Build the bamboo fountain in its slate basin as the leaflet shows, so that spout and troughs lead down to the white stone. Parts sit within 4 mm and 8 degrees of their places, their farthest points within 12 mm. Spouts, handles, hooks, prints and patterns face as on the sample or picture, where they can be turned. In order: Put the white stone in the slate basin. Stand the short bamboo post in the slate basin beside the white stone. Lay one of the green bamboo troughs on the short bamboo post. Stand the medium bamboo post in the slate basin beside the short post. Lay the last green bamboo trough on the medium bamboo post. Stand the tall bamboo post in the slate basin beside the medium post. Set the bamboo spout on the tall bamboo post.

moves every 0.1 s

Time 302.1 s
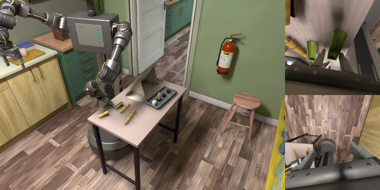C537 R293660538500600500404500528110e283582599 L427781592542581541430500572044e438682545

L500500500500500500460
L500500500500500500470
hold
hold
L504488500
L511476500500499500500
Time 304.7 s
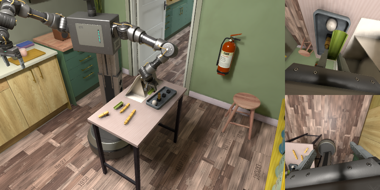C537 R293660538500600500404500528110e283582599 L521752601531588537422502563029e545649573

L531508513e521489535
L521508509
L510506504
L503502501
L500500500
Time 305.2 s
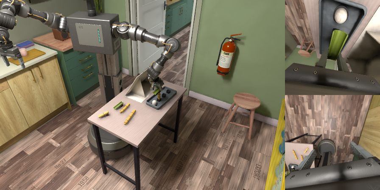C537 R293660538500600500404500528110e283582599 L533755606531588535422502562029e550646583

hold
hold
L499502499499499500500
L499503498
L499504498
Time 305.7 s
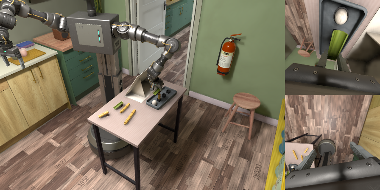C537 R293660538500600500404500528110e283582599 L533756606530589535421503562029e550646583

L499503499
L500505500
L500507501
L500508501
L500509500
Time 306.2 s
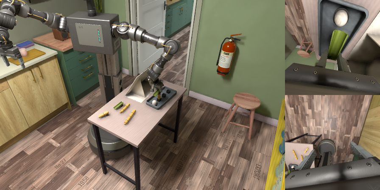C537 R293660538500600500404500528110e283582599 L533759606530589535421503562029e549648581

L500509500
L500511499
L501513499
L501515499
L501514499
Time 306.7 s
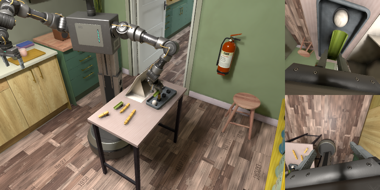C537 R292661539500600500404500528110e283582599 L533761606532588536421503562029e548650580

hold
hold
hold
L501505499
L501502499499500501515
L501501499499500501500
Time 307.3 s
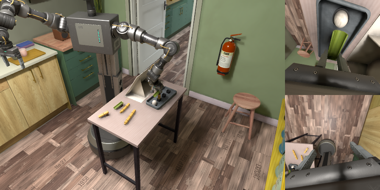C537 R293660538500600500404500528110e283582599 L533761606531588535421503562029e548650580

hold
hold
hold
hold
hold
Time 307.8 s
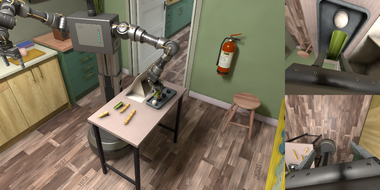C537 R293660538500600500404500528110e283582599 L533762606530589535421503562044e548650580

L500500500
L499498500
L495489497
L488480492
L476478486501499500500
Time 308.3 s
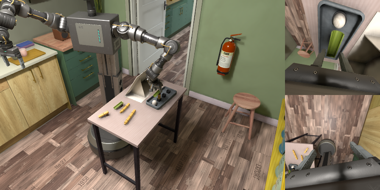C537 R293660538500600500404500528110e283582599 L530756604530589535421503562044e549648581

L466480482502498499500
L458487478503498498500
L453493477503498498500e464519453
L450499478503498498500e457517448
L450502479503498498500e452514449
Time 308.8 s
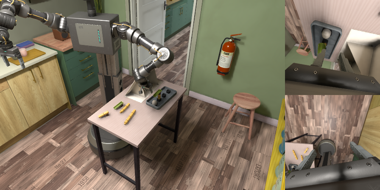C537 R293660538500600500404500528110e283582600 L507752593531586540419502559044e535655562

L451507481504497498500e450515456
L451512482504497499508e446512459
L451515482503497499500e445513465
L452516482503498499500
L451517482503498499500
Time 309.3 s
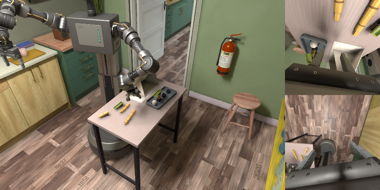C537 R293660538500600500404500528110e283582600 L483758583531583546417501555052e509662543

L452518482503498499500
L453518481502498499500
L455519482502498499500
L458521484503498499500
L465522487503498499500
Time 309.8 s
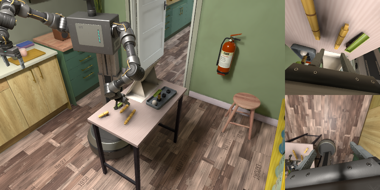C537 R293660538500600500404500528110e283582600 L462767575532580551415500552052e484671537

L476521491
L486517494500499500500
L495511498
L499505499
hold
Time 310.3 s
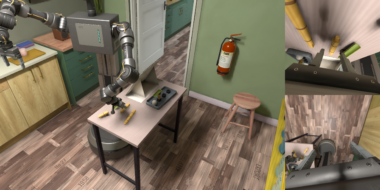C537 R293660538500600500404500528110e283582599 L455774572531579553414500551052e475676538

hold
hold
L499512501500500500494e492504501
L499523501500500500485e486513505
L500526501
L500520501
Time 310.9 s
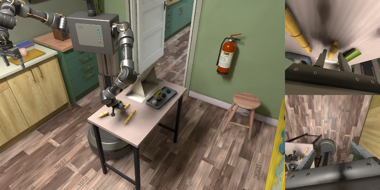C537 R293660538500600500404500528110e283582600 L455781572531579553414500551037e471680539

L500511500
L500504500
L500500500
L500500500500500500463
hold
hold
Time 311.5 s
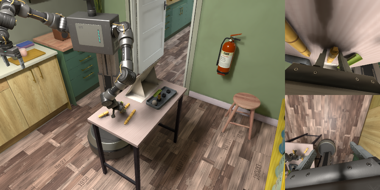C537 R293660538500600500404500528110e283582599 L455784572531579553414500551031e470682541

hold
hold
hold
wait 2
L505489502499501501500
L510479504499503503500
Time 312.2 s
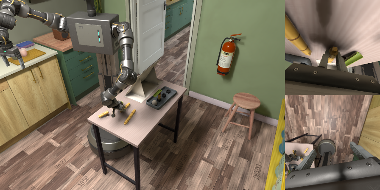C537 R293660538500600500404500528110e283582600 L456782573531580552415500552023e472681540

L517474506499506508500
L522476508499509512500
L526477509498511515500
L528479510498512515500
L529480511498513516500
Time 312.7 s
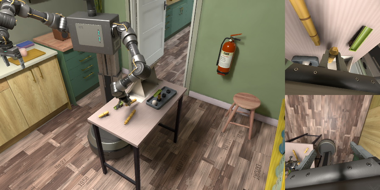C537 R293660538500600500404500528110e283582599 L468770577521587544427484566023e495670540

L529481511498512516500e554475514
L530481511497512516500
L530481512497512515500
L530482514498512515500
L529483515498512515500
